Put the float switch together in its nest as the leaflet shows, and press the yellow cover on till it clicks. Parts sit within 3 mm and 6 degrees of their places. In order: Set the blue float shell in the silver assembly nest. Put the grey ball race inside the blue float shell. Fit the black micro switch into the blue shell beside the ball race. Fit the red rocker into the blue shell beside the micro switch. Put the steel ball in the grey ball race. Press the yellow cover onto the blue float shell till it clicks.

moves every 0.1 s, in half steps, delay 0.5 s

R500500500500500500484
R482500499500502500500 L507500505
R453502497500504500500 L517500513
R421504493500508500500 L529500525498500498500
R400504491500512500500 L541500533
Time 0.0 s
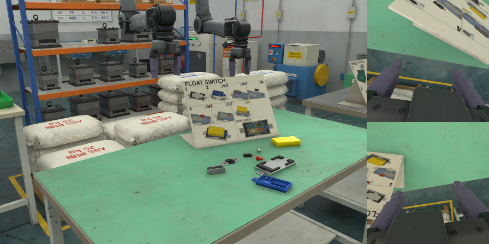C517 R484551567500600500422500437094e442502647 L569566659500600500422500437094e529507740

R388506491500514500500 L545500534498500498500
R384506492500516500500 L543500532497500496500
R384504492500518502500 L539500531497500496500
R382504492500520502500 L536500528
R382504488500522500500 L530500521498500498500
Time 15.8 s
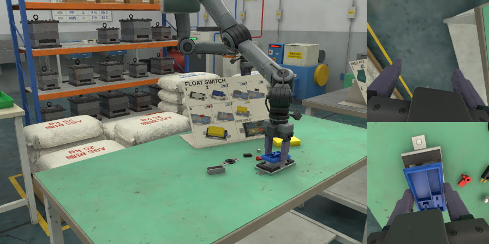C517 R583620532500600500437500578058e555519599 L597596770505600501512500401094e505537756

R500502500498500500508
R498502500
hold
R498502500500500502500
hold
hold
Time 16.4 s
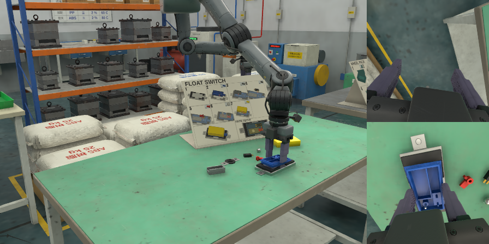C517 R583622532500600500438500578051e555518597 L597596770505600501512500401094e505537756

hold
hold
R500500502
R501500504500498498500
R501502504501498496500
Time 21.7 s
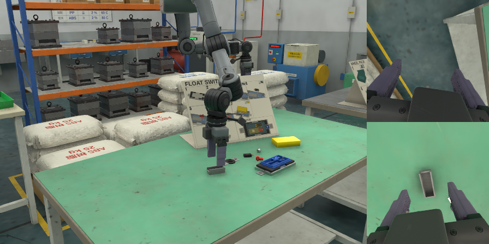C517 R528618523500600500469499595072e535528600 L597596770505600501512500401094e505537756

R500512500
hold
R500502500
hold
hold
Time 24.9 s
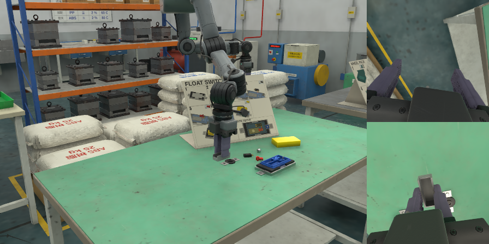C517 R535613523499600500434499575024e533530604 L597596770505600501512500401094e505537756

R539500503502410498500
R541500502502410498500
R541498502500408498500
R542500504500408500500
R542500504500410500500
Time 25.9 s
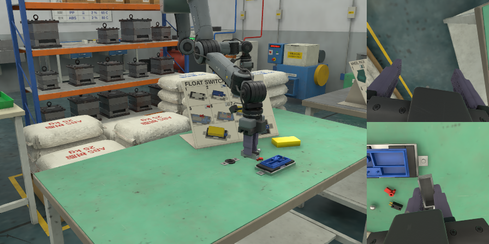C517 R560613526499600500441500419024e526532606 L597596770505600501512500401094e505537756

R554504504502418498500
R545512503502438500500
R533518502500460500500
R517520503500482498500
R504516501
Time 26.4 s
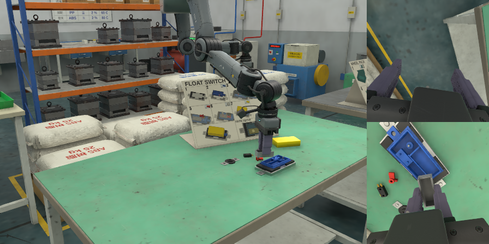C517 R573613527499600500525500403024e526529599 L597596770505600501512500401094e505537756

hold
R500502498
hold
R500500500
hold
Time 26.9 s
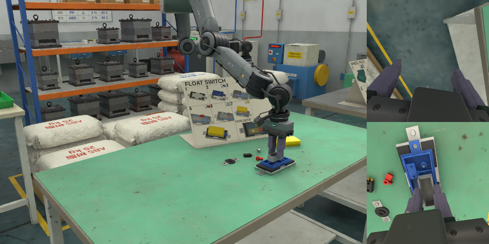C517 R582617528500600500563501422024e531524590 L597596770505600501512500401094e505537756

R500504502
R500508502
R500510502
R502508500
R502506498
R499504496
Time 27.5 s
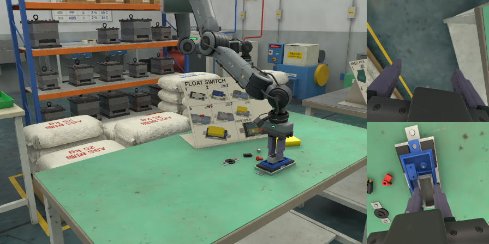C517 R582618528500600500562500422024e531524590 L597596770505600501512500401094e505537756

R499504496
R500506498
R500508500
R500508500
R500506500
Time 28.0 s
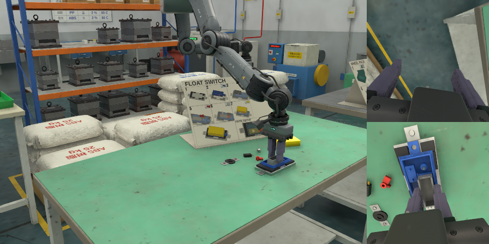C517 R582620528500600500562500422024e532523589 L597596770505600501512500401094e505537756

R500504500
hold
hold
hold
R500502500500500500530
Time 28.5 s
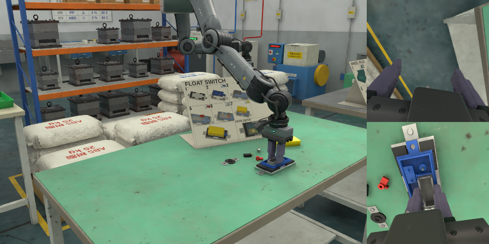C517 R582622527500600500562500422024e534521587 L597596770505600501512500401094e505537756

hold
hold
R500500502
hold
hold
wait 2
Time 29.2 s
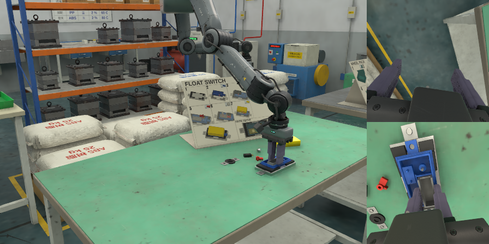C517 R582622527500600500562500422024e534521587 L597596770505600501512500401094e505537756

R496476509500492500500
R488454521500482500500
R468466543500458500500
R456486566500432500500e433536554
R449498575500416500500e430528548
R451500575502412500500e432518536
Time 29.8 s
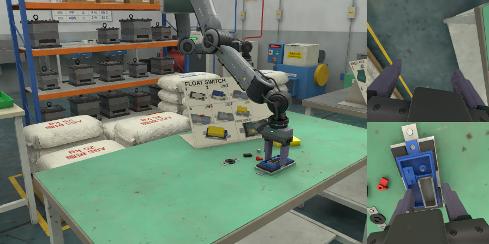C517 R582621528500600500563500422054e534521587 L597596770505600501512500401094e505537756

R456500566502422502500
R460502559502436502500
R469510549502452500500
R477518537502470500500
R487518519500486500500
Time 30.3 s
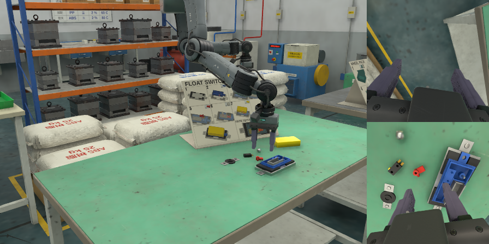C517 R572615543500600499595500468054e517530599 L597596770505600501512500401094e505537756

R497516507
hold
R500502500
hold
hold
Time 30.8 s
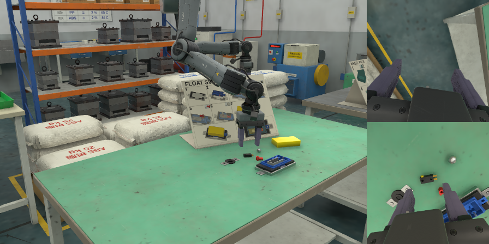C517 R563617556500600500599500514054e503532604 L597596770505600501512500401094e505537756

R500500500500498500485
hold
hold
hold
hold
hold
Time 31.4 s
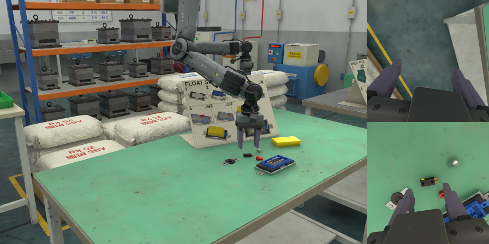C517 R563619556500600500599500514054e502531603 L597596770505600501512500401094e505537756

R500510500
R500526500
R500532500
R500530500
R502524500
R500516500
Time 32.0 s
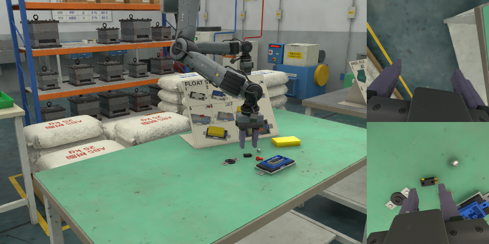C517 R563619556500600500599500515039e502531603 L597596770505600501512500401094e505537756

R500510500
hold
hold
hold
R500500500500502500482
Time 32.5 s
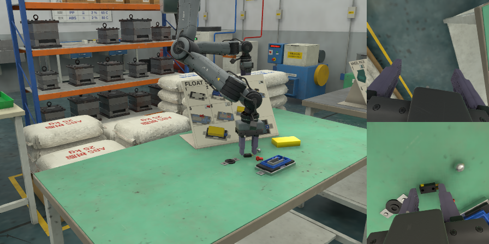C517 R563626556499600500599501515039e503530601 L597596770505600501512500401094e505537756

hold
hold
hold
hold
hold
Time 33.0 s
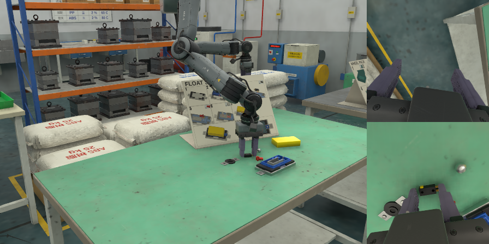C517 R563628556500600500599500515039e503530600 L597596770505600501512500401094e505537756

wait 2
R500470502e495506515
R502442502502502500500e495510525
R503444495500522500500
R508458490500546500500
R518474486500568500500
R525484481500582502500
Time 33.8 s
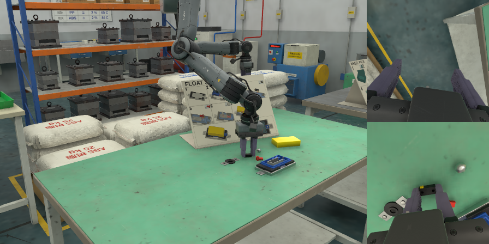C517 R563627556500600500599500514029e503530600 L597596770505600501512500401094e505537756

R526492479500590502500
R526498479500592500500
R525500481498592500500
R523500481498592500500
R523500481498590500500
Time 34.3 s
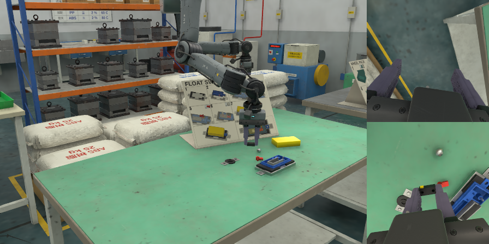C517 R566615554500600500596500474029e506534608 L597596770505600501512500401094e505537756

R523500481500590500500
R525498481500592502500
R524498479498592502500
R526498479498590500500
R528502478498588500500
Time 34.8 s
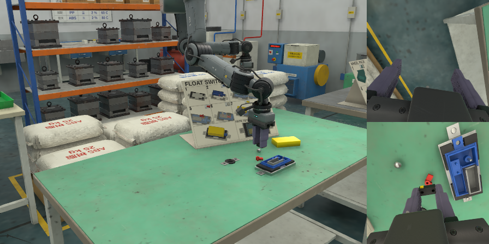C517 R573615548500600500540500408029e517535613 L597596770505600501512500401094e505537756

R528504478500580500500
R526508479500566500500
R517512484498540500500
R507512495498516500500
R502508498500504500500
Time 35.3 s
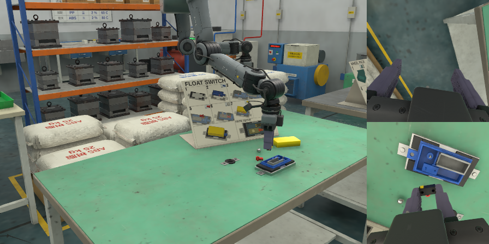C517 R579614543500600500454500411029e526534612 L597596770505600501512500401094e505537756

hold
hold
hold
R498508502
R498514500500500502500
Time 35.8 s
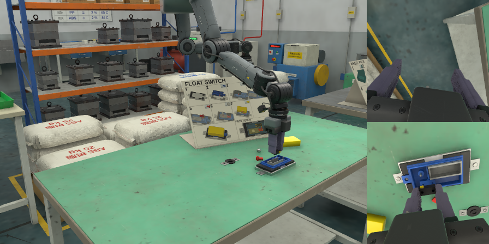C517 R584617539500600500422500438029e535531608 L597596770505600501512500401094e505537756

R500514500
R500512498
R500510500500498500500
R500508500
hold
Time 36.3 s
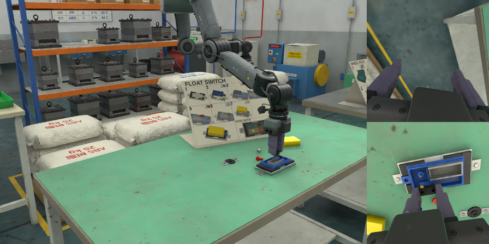C517 R584618539500600500422500438029e535531608 L597596770505600501512500401094e505537756

hold
hold
R500500500500500500510
R500500500500500500509
hold
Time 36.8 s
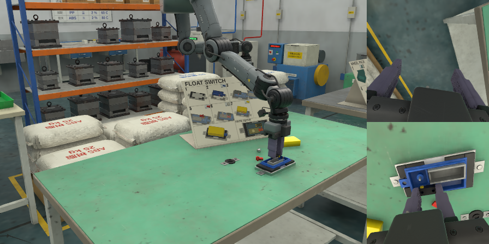C517 R584621539499600500422500437029e537530606 L597596770505600501512500401094e505537756

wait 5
R496484503500492500500
R493468505500480500500
R487472509500456500500
R485484509502432500500
R484492511502418500500
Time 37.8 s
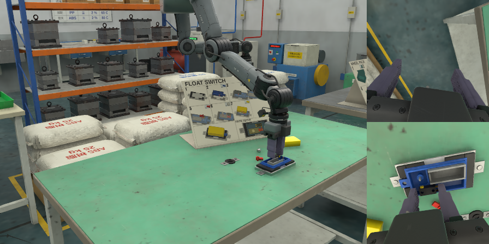C517 R584621539499600500422500437038e537530606 L597596770505600501512500401094e505537756

R484494511500412500500
R484498511500408500500
R484500511502410500500e475502499
R485500509502410498500
R486502511502408498500
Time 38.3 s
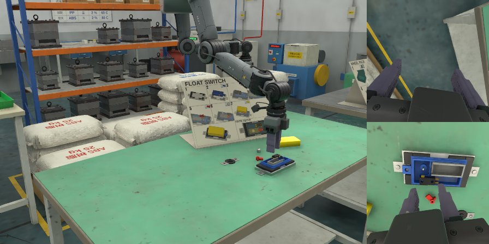C517 R582616540499600500447500415038e531532609 L597596770505600501512500401094e505537756

R482500512500408500500
R482500512500410500500
R484502513502412500500
R483504516502414500500
R482508514502426500500
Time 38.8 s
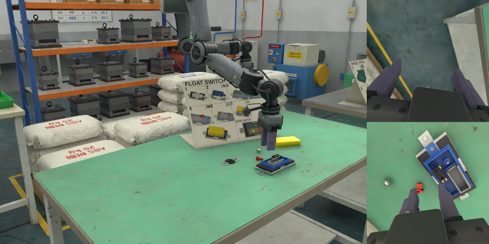C517 R578615543499600500531500405038e522533608 L597596770505600501512500401094e505537756

R486514511502446500500e480492483
R491516506502470500500e490496492
R496516503
hold
hold
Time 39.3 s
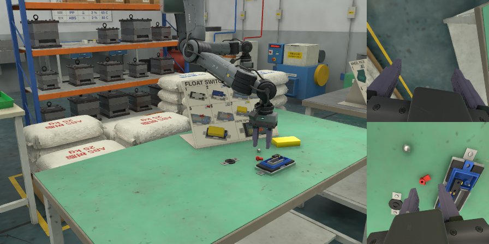C517 R573615547500600499593500462038e514532602 L597596770505600500512500401094e505537756

R500500500
hold
R500504500500500500490
R500516500
R500526500
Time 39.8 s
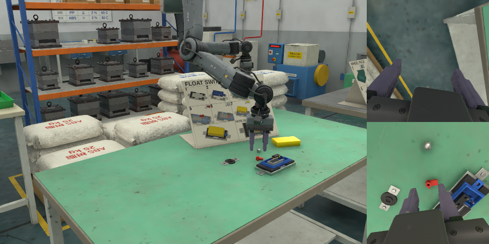C517 R571619549500600501599500488038e512531599 L597596770505600501512500401094e505537756

R500528502
R500524502
R500520500
R500514498
hold
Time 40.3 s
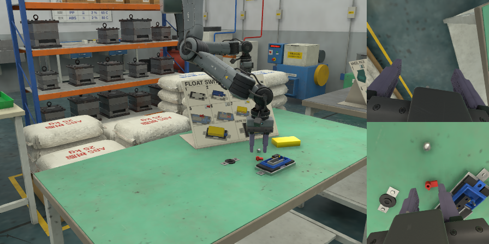C517 R571621549500600501599501488037e512530599 L597596770505600501512500401094e505537756

hold
hold
R500500500500500500479
R500500500
hold
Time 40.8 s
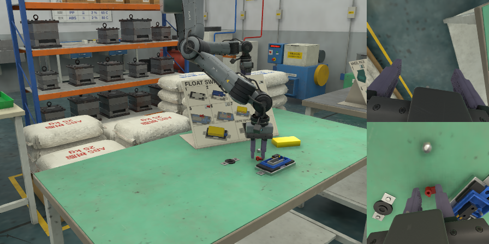C517 R571627549500600501599500488028e513530597 L597596770505600501512500401094e505537756

hold
hold
hold
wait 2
R500474502
R500448500500504500500
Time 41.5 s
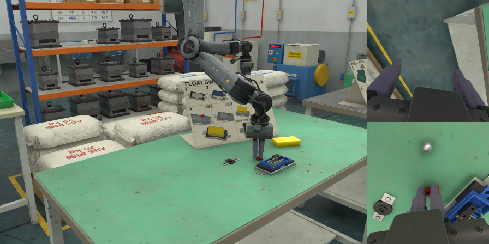C517 R571627549500600500599500488012e513530597 L597596770505600501512500401094e505537756

R501446496500518500500
R505458495500534500500
R515470491500556500500
R522482486500574500500e534510530
R525490483500582502500
R526496485500584502500
R523500483498584500500
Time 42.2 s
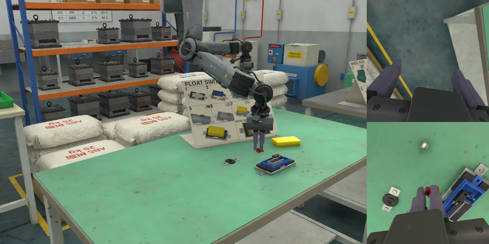C517 R571617548500600500598500478012e511531600 L597596770505600501512500401094e505537756

R521500484498584500500
R521500484500582500500
R523500483500584500500
R523498483498584500500
R523500483498582500500
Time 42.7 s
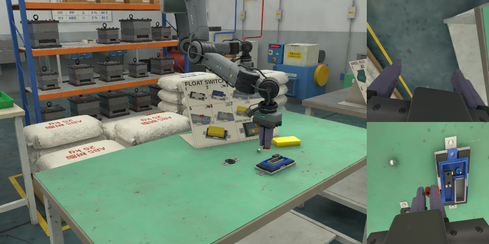C517 R577614544500600501558501419012e520533606 L597596770505600501512500401094e505537756

R527500481500582500500
R529500480500582500500
R527502481500572502500
R521508484500558502500
R514510489498536500500
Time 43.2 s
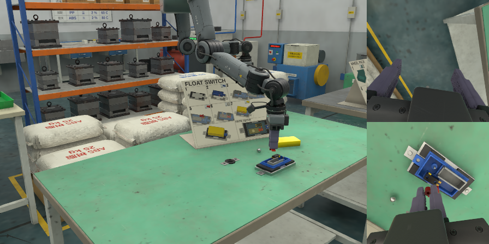C517 R583614540501600500481500402012e528532607 L597596770505600501512500401094e505537756

R507512495498514500500
hold
hold
hold
hold
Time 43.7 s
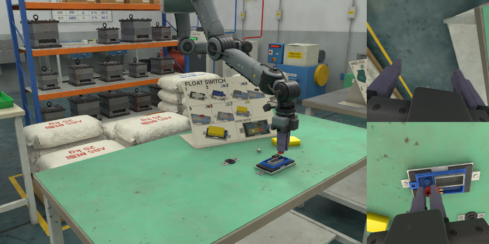C517 R590615535500600501424501435012e539528603 L597596770505600501512500401094e505537756

R500508500502500498500
R500514500
R500514500
R500512502
R500512500
R500510500
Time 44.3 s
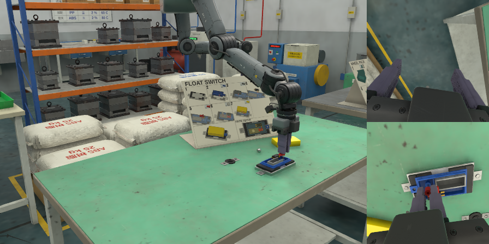C517 R591616535500600500422500437012e541527602 L597596770505600501512500401094e505537756

hold
hold
hold
R500500500500500500522
hold
